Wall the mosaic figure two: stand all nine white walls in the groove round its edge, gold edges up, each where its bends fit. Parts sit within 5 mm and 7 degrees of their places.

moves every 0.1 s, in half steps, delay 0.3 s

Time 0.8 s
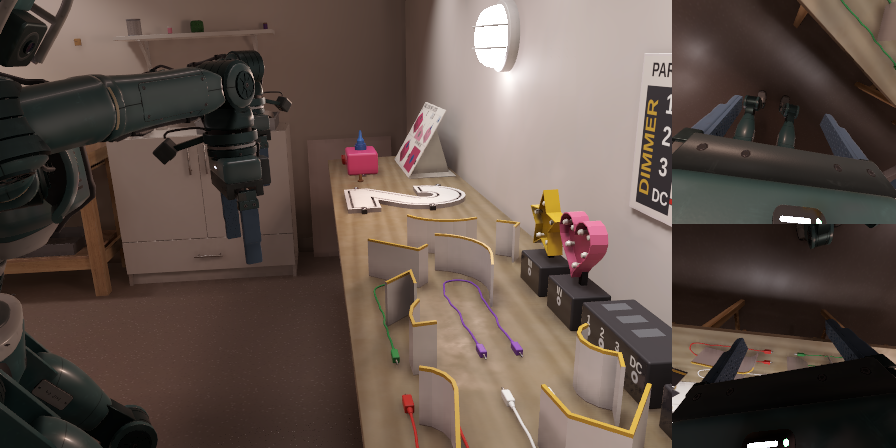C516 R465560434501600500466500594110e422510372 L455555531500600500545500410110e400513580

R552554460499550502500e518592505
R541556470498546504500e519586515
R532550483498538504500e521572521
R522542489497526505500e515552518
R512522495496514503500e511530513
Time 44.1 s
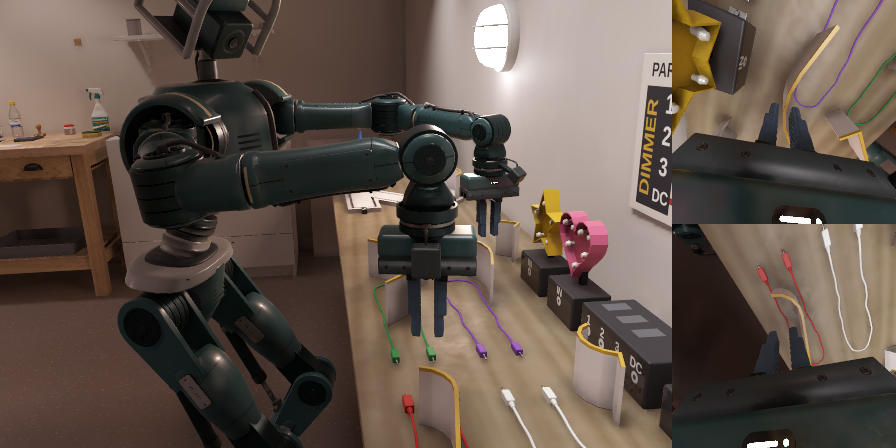C516 R522580406500600500598501481016e448533415 L576592536500600500401500483016e530534595

R532550447 L498556499
R523554462 L500550500
R510548482 L500536500
R503528495 L500518500500500500500
hold
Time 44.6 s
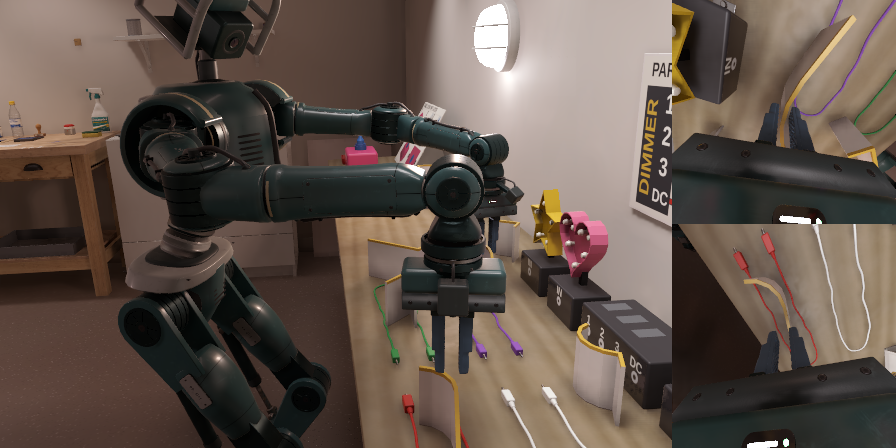C516 R529588396499600501598501481016e456535418 L575603535500600500401500483016e530539595

L500500500
L500500500500500500491
hold
hold
hold
L500498500
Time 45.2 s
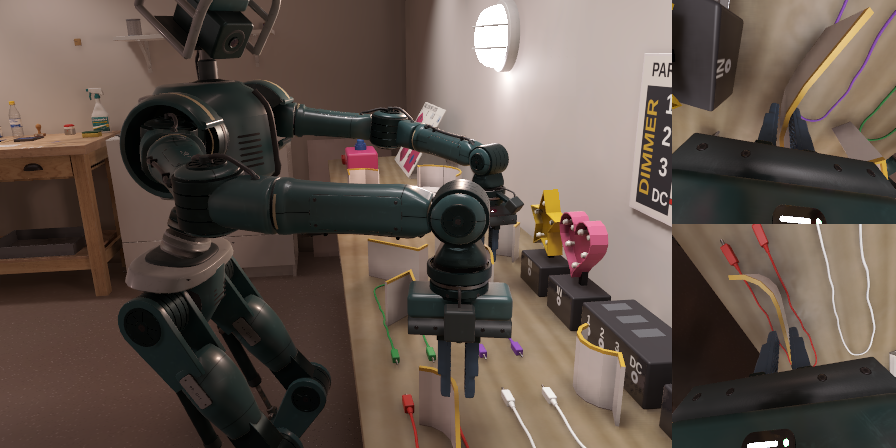C516 R529594395500600501598501481016e458537419 L575606535500600500401500483015e529542594

L500486500
L500468500
L500450500
L500438500e503464506
Re500500500 L500444500
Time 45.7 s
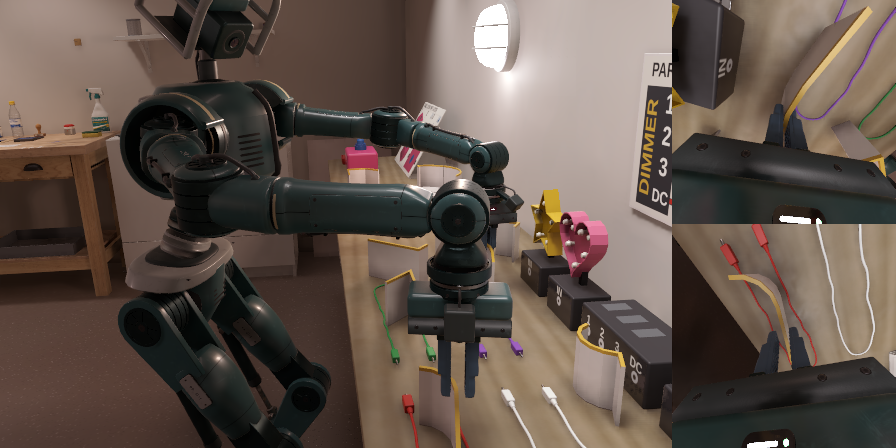C516 R529593395500600501598500481016e458537419 L575604535500600500401500483005e529541594

L500460500
L500480500
R500504500499500502500
hold
hold
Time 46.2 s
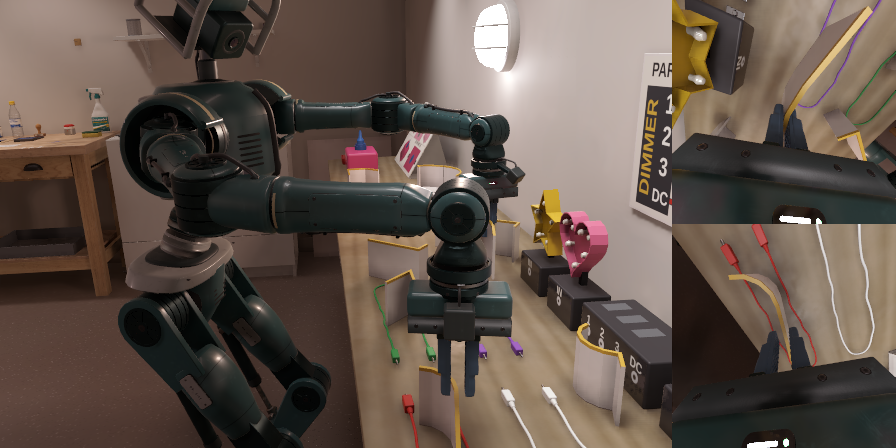C516 R529593395500600501598500481016e458537419 L575591535500600500401500483005e530533595

R500514500 L500478500
R499530502 L502454501
R499544502 L501432507
R500548500 L498424520500496500500
R500542500 L495438550499482502500
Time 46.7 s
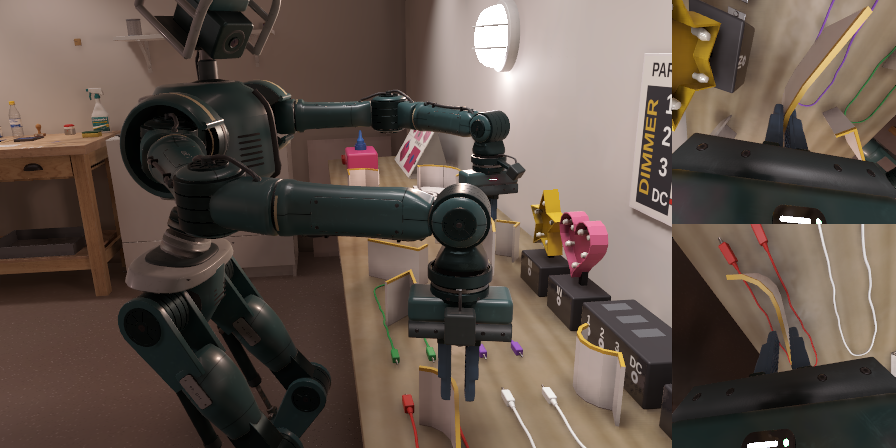C516 R529596395499600500598501481016e459538419 L575588535500600500401500483005e530532595

R500532500500500500491 L493464583499464502500
R500516500 L493484599502446501500
L493492596502436501500
R500500500 L491498591500430500500e483496584
L492502589500428500500e479494580
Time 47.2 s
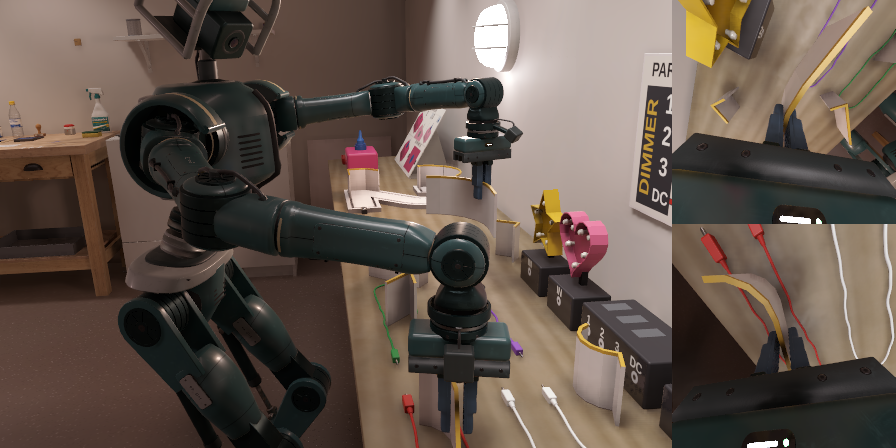C516 R529606395499600500598501481010e460542420 L574574549500600500406500465005e530526606

L494500590502426501500
R500496500 L492500589501426503500
R500478500 L491500591500426500500
R500452500 L492502589500428500500
R500416500 L494500590502428501500
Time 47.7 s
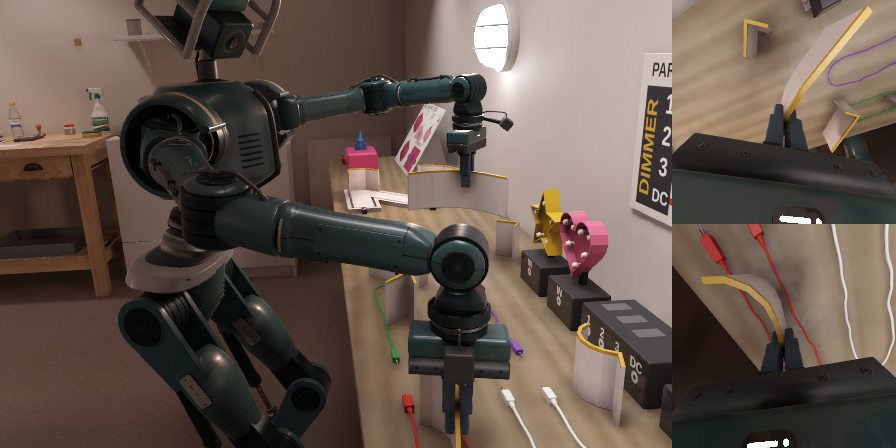C516 R529606395499600500598501481005e460542420 L571573573500600500448500415005e525525629

R500390500 L494500590502428501500e461500558
R503390504500502500500 L492500589500426500500e461496554
R505406512500510500500 L492500589500426500500
R513438530500532500500 L495500588500428500500
R521464546500556500500 L494498590502428501500
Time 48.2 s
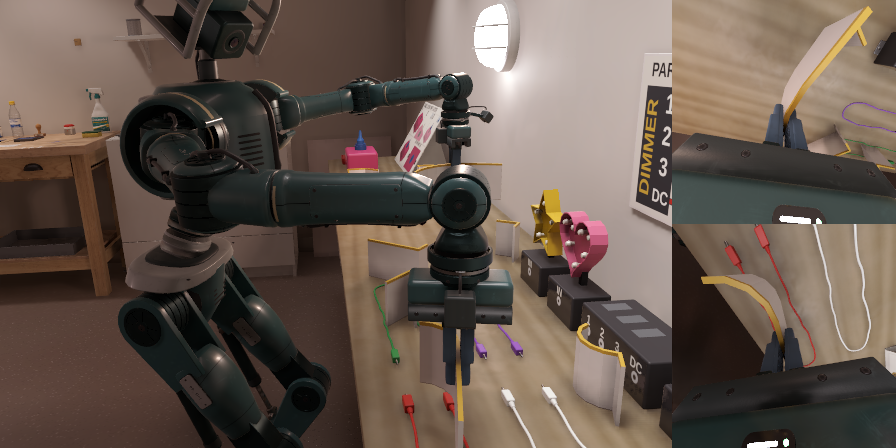C516 R529586395499600500598501481005e458536419 L569573598500600500514500401005e516526646

R524482552500572500500 L492500589502428501500
R526492553500582500500 L492500589500428500500
R524498552501586498500 L494500590500428500500
R525498555501586498500 L493500592502428501500
R525498555500586500500 L493500592503426499500
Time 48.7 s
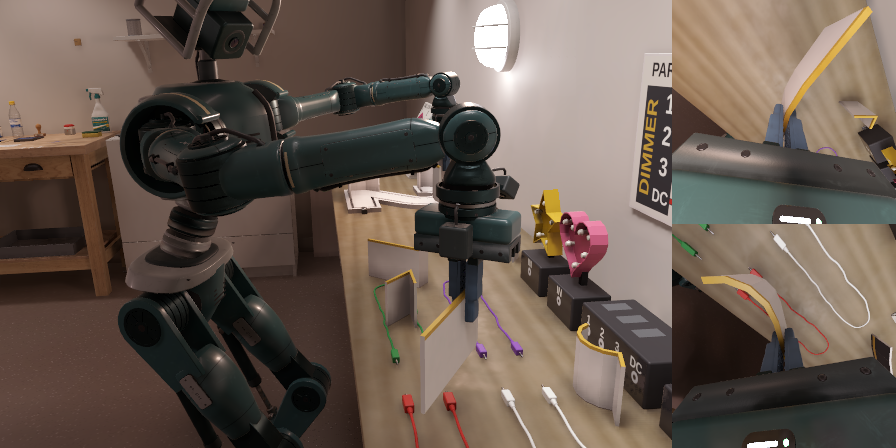C516 R534574405499600500580501440005e461531420 L567573622499600500573500432005e505527659

R525500555500584500500e521496512 L492500589501428498500e464500524
R525500555500584500500 L492500589500428500500e469496519
R525500555501586498500 L494498590500428500500
R525502555500586500500 L494500590502428501500
R523502554500586500500 L491500591503426499500
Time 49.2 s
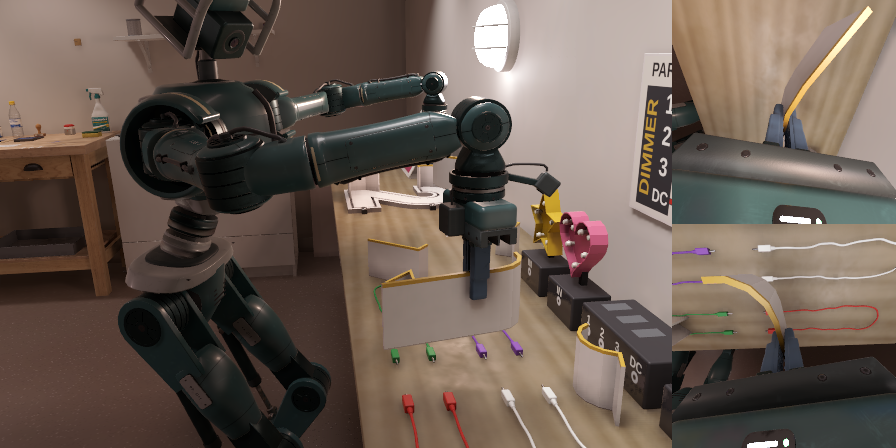C516 R540573420499600500514500401005e466531423 L565573646500600500600500493005e495529667

R524500552500586500500 L491500591501426498500
R524498552500584500500 L492500589501428498500
R525500555500584500500 L494500590502430501500
R525500555500586500500 L494502590502432501500
R523500554500586500500 L493508596501440498500
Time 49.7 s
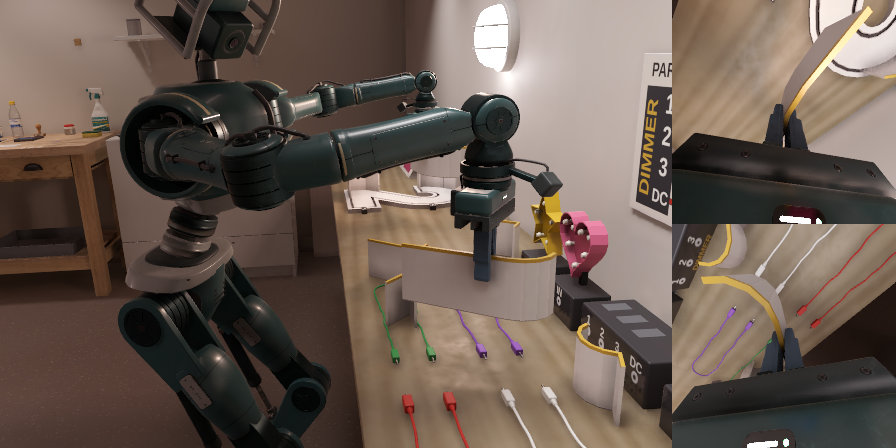C516 R547573434499600500439499421005e473532427 L563573671500600500581500559005e489529670

R523500554498586499500 L492514598501450498500
R525502555498584499500 L493524576502470501500
R525504555501576498500 L496528544502488501500
R521508548501554498500 L498518520
R517510539500530500500 L502506505
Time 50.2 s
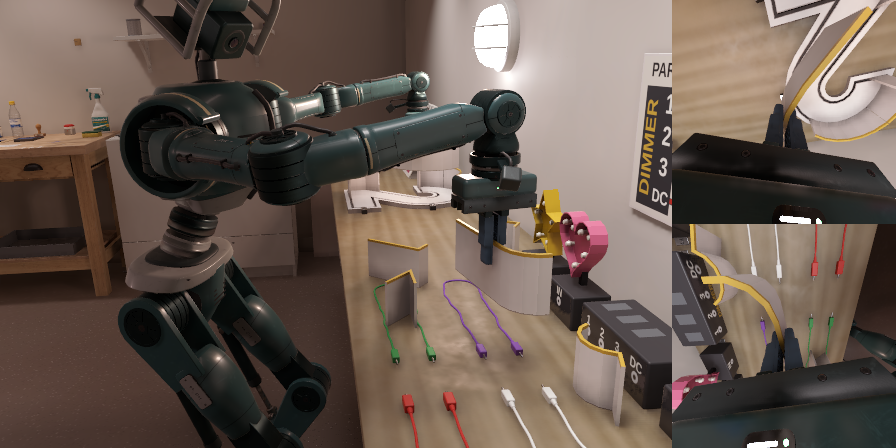C516 R553573449499600499401499488005e481532434 L560575696500600499538501593005e491529669

R510508524500512500500
R504504509
hold
hold
L498506499501500498500
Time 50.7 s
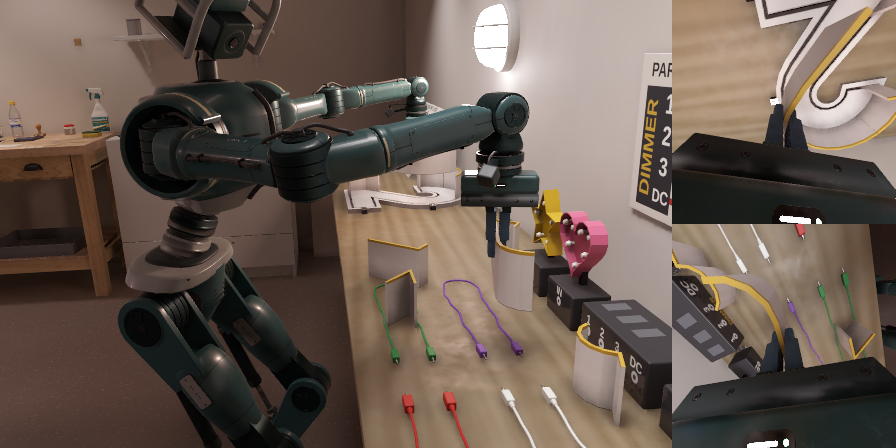C516 R558575459499600499403499523005e487533440 L560579700499600500535500593005e493530668

R500500500500502500500 L497512496499500497500
L497518496
L499526497
L502548501
Re501500498 L503572504e509512496
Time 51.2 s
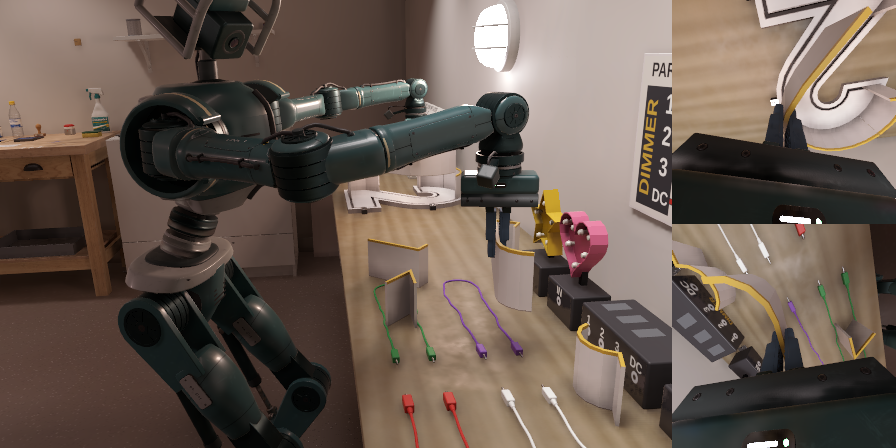C516 R558575459499600500403499523005e487533440 L560581700501600500536500593005e492530669

L504576502
L504568502
L502550501
L500530500
L500518500
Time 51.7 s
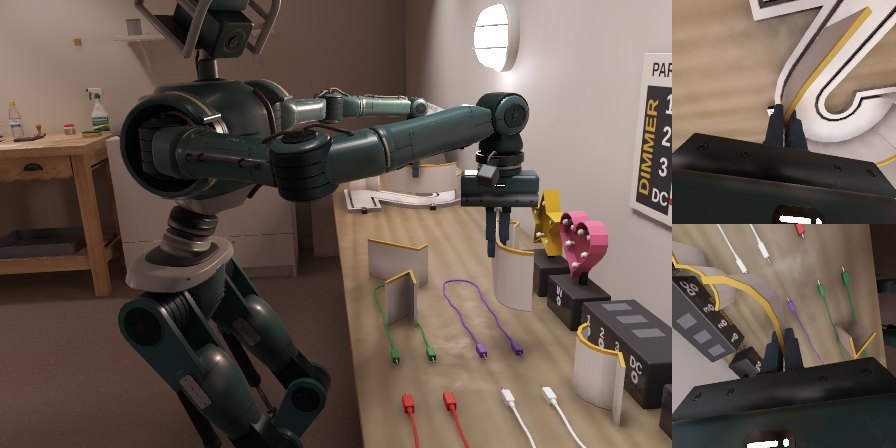C516 R558575459499600500403499523005e487533440 L561596700500600500536500593005e493533668

L500516500
L500516500
L500514500
L502508501
hold
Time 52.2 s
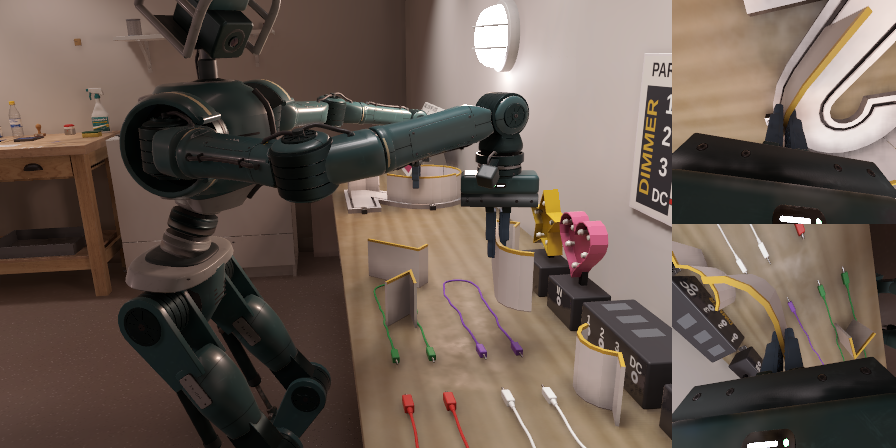C516 R558575459499600500403499523005e487533440 L561604700501600500536500593005e494536667

hold
L500500500500500500511
hold
hold
L500500500
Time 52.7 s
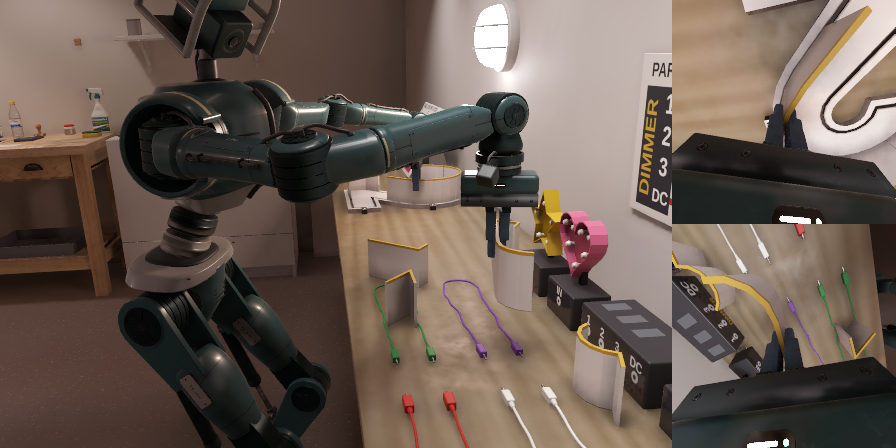C516 R558575459499600500403499523005e487533440 L561605700501600500535500594005e495537666

L500496500
L500478500
L500452500
L498424495
L498408483500504500500
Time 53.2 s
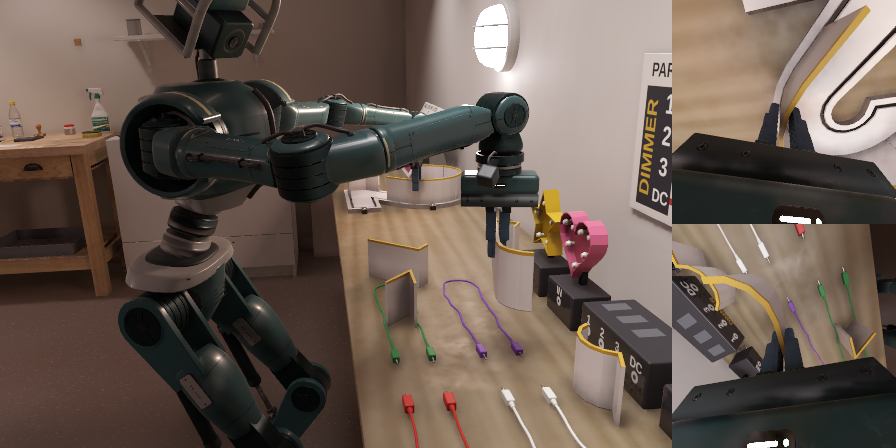C516 R558575459499600500403499523005e487533440 L561605700500600500535500593016e495537667

L492422448500514500500
L486448413500528500500
L484476393499544502500
L484492388499558502500
L484500388499566502500
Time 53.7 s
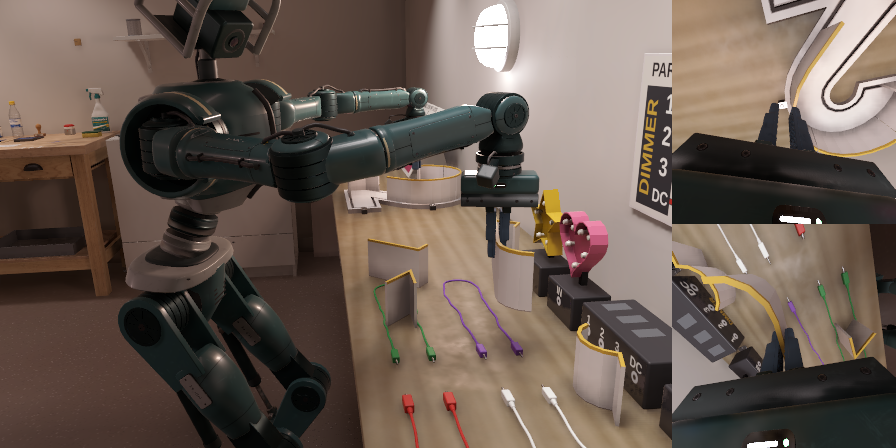C516 R558575459499600500403499523005e487533440 L560585692501600500542500591016e489532670

L484502393499568502500
L484502393499570502500
L484502393497570501500
L485502394497568501500
Re501500498 L485502394499570502500e521494491
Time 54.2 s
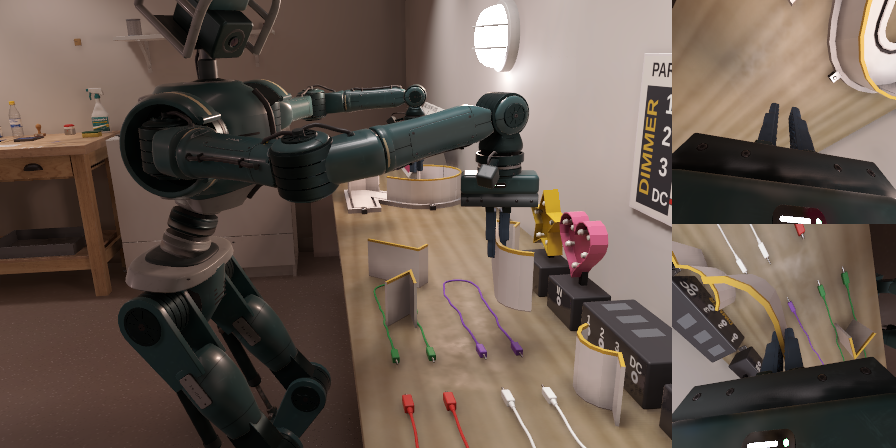C516 R558575459499600500403499523005e487533440 L555583663501600501584499554016e481532674

Re501500498 L485502394499570502500e527492488
L485500394498568499500e529496484
L483502395498568499500e536500481
R500498500 L484500396499568502500e543498476
Re500492500 L484500396499568502500e550492468
